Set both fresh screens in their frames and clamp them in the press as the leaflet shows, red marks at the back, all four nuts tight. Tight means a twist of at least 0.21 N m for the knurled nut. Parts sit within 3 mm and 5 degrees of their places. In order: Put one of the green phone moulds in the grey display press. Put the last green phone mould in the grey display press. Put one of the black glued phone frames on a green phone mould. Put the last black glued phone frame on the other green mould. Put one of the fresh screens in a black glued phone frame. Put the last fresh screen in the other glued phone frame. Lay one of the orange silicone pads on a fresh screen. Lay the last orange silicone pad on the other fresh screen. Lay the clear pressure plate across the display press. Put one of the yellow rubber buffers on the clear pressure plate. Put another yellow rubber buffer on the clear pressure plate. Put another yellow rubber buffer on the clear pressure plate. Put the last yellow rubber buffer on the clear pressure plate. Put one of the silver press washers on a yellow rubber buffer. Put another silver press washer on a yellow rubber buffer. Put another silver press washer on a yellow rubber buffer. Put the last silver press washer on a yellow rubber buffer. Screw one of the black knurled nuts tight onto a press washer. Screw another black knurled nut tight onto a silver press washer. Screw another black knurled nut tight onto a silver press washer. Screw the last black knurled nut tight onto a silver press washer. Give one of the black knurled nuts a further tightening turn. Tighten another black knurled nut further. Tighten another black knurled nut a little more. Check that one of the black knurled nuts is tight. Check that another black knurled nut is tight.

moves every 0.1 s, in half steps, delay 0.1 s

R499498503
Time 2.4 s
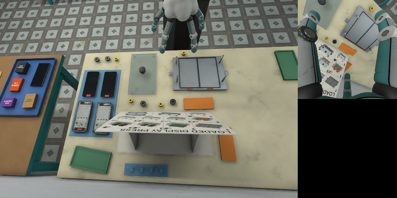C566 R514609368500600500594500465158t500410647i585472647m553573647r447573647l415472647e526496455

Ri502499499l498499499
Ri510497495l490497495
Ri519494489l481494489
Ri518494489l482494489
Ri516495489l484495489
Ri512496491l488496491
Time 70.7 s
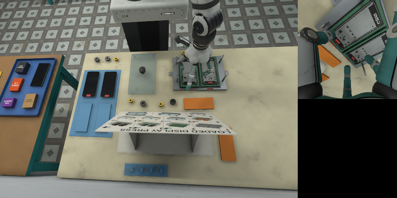C566 R530655360501600500600499498089t500448647i612464629m531542647r469542647l387463629e499504400

R396490476
R396494479
R396496483
R395498486
R395500486
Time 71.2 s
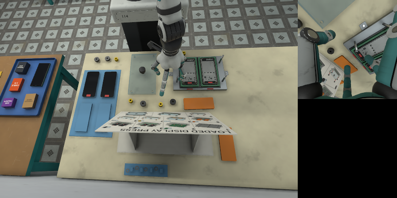C566 R503654354501600500600499497089t500448647i612464629m531542647r469542647l387463629e486501399

R395502490
R392504494
R392504497
R394508500
R394510505
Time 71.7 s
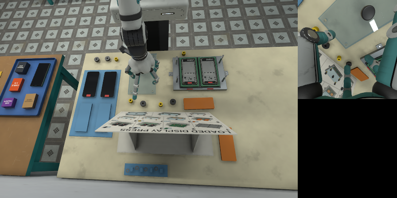C566 R474655352501600500600499497089t500448647i612464629m531542647r469542647l387463629e474501397

R394512509
R395514511501502502500
R396518513
R398524516
R403532518499500503500
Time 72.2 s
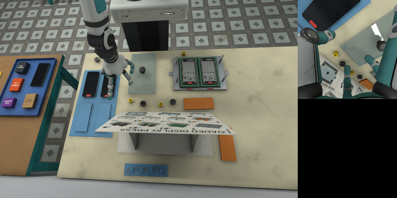C566 R446660355502600500600498496089t500448647i612464629m531542647r469542647l387463629e459504394

R410538518
R429546515
R449550511
R472544508
R488534504
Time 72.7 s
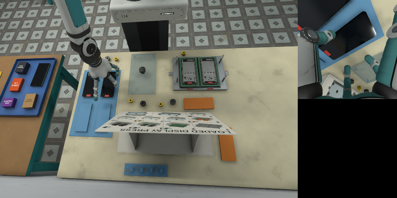C566 R429672359501600500600499496089t500448647i612464629m531542647r469542647l387463629e445512386

R496520502
hold
hold
R501498502
hold
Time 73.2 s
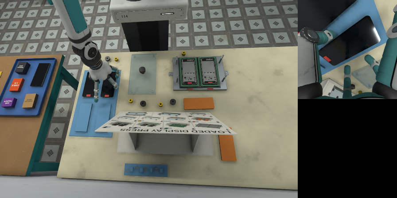C566 R429674359500600500600500496089t500448647i612464629m531542647r469542647l387463629e444514384

hold
R501498502
hold
R501500502
R501500502
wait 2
R501504502
R502508504500502500500
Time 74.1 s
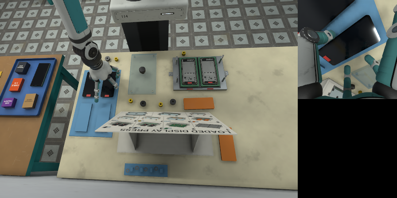C566 R429674359500600500600500496089t500448647i612464629m531542647r469542647l387463629e444515384

R501510502
R501508502
R501508502
R499508503
R499506503
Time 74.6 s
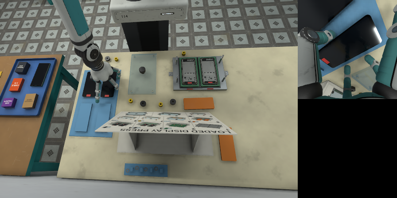C566 R429677359500600500600500495089t500448647i612464629m531542647r469542647l387463629e443517382

hold
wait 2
Rt500504500m498497500r502497500
Rt500507500m496494500r504494500
Rt500510500m494492500r506492500
Rt500511500m493491500r507491500
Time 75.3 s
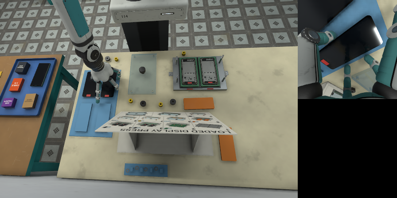C566 R429678359500600500600500495080t500453647i612464629m528539647r471539647l387463629e443517382

Rt500502499m499498499r502498499
Rt500505498i497501503m498497498r503496498l502501502
Rt500508498i494502505m496494498r504494498l506502505
Rt500509499r504494499l506502505
Rt500506499i494502505l506502505
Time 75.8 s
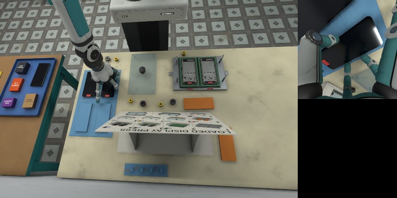C566 R429678359500600500600500495064t500462645i609465633m524533646r476533646l390465632e443517382

Ri494502505l506502505
Ri494502505l506502505
R500492500i494502504l506502504
R504478500i494502504l506502504
R516466496l506502504
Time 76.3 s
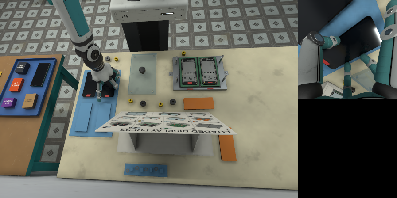C566 R429677359500600500600500495063t500462646i600468640m523533646r476533646l399467639e444515383

R532456492i495501503l507502504
R552452488
R571454485
R585460482500498500500i498501501l504501502
R595464483
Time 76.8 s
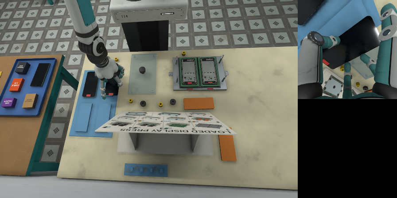C566 R443665355500600500600500496063t500462646i595469643m523533646r476533646l407470643e458506389

R600470488
R600474492i498501501l502501501
R603478497
R605482501
R605486505
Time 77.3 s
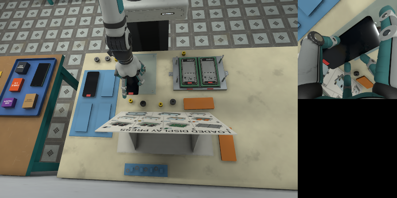C566 R473658352499600500600501496063t500462646i592470644m523532646r476533646l410471645e474502395

R603486511i498500501l501500500
R603488515
R603492520
R602494525501498497500
R601496528
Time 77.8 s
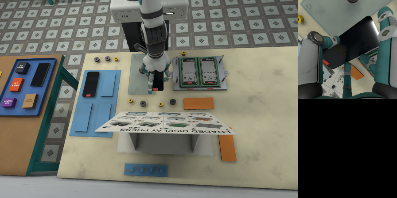C566 R502655357499600500600501497063t500462646i591470645m523532646r477533646l411471645e487501399

R599498533
R598504539
R595512542
R589522543
R570536538
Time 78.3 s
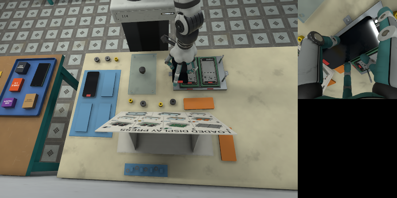C566 R528658367499600500600501497063t500462646i590470645m523532646r477533646l411471645e500503402

R544550527
R524552515
R507544505
R499528503
hold
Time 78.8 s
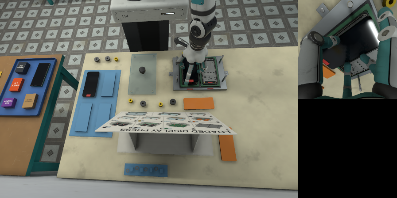C566 R535669371499600500600501497063t500462646i590470645m523532646r477533646l411471645e511511395

R498500501
R498498501
hold
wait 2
R496498502
hold
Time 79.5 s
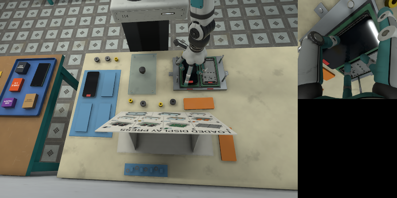C566 R535670371500600500600500497063t500462646i590470645m523532646r477533646l411471645e511511395

hold
hold
R498504501
R496510500
R496512500
R496512502
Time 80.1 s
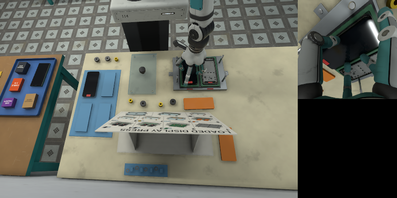C566 R535672371500600500600500497063t500462646i590470645m523532646r477533646l411471645e512512393

hold
hold
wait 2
Rt500502499i506498497m499498499r501498499l494498497
Rt500496500i515495490m502502500r498502500l487496492
Rt500492500i516495490m504505500r496505500l480494487
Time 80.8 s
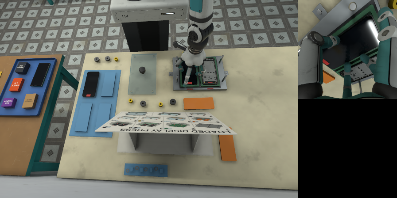C566 R534673371500600500600500497063t500461646i593469644m523532646r477532646l408470644e513513393

Rt500491501i513496491m505506501r495506501l486495491
Rt500494501i511497491l490497493
Rt500498500r499502500l493498494
Rm500501500
Ri503499497l497499497
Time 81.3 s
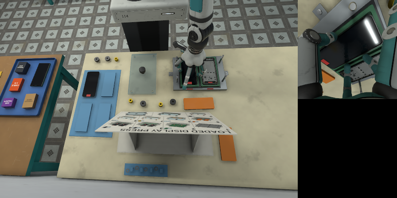C566 R534673371500600500600500497078t500453647i610464632m528538647r472538647l389464631e513513393

hold
Ri503499497
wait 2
R499498503t500503500i502499498m498497500r502497500
Rt500506500m496494500r504494500
Rt500509500m494491500r506492500
Rt500511500m493490500r506491500
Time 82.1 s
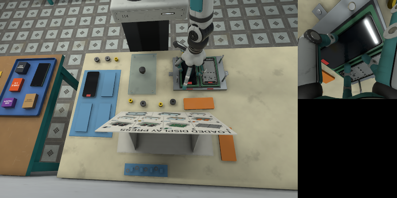C566 R535673371500600500600500497067t500458646i612463630m524533647r476533647l387464629e513513393

R497498499t500511500m493490500r507490500
Rt500499500m493490500r500499500
Rt500503498m499499499r502496498
Rt500507497i498501502m499499498r504493497l503501503
Rt500512496i495502505m498497497r506490496l506502505
